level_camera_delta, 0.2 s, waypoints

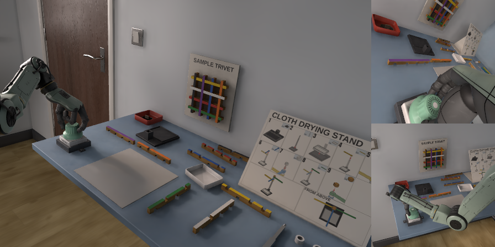R -414 534 1087, 0 100 0, 100 0 -7, 50, tips 19 21 148, 31 90 150, 8 90 150, -14 52 68. Base. Camera 1421, 4 40 91, 100 -9 0

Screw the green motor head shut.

R499500500500490500510t500496500i500505500m500506500r501497510 B500500500
